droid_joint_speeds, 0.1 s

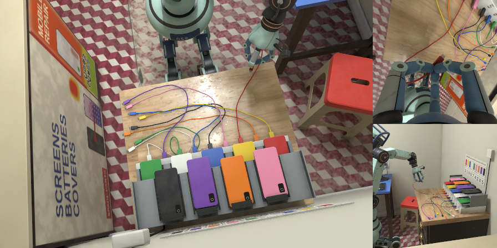R joints -42 2 95 -35 75 148, 424 189 125, 29 -30 -91, -16 -95 27, 1, tips 0 -11 133, 7 3 131, -5 3 134. Torso joints 60. Base. Camera 867 -41 1054, -28 -2 -96, 17 98 -7

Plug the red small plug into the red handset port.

[0.21, 0.42, -0.63, -0.04, -0.11, -0.73, 1.00, 0.000, 0.000, 0.000, 0.000, 0.000, 0.000, 0.000, 0.000, 0.000, 0.000, 0.000, 0.000, 0.00]
